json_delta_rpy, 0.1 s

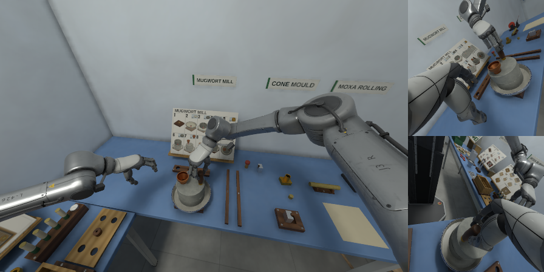R 533 98 205, -1 -1 -100, -72 69 0, 20, tips 15 31 134, 26 68 135, 6 67 135, -12 47 60. L 481 338 211, 20 -16 -97, -76 60 -25, 76, tips 11 -5 134, 26 -97 135, 7 -96 136, -11 -44 71. Base. Camera 142 18 711, 80 13 -59, 16 -99 0

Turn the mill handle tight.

{"right": {"position": {"x": 0.0, "y": 0.4, "z": 0.1}, "rotation": {"roll": 0.0, "pitch": -0.1, "yaw": -11.5}, "grip": 0.04, "thumb": {"thumb_x": 0.0, "thumb_y": 1.5, "thumb_z": -0.5}}}
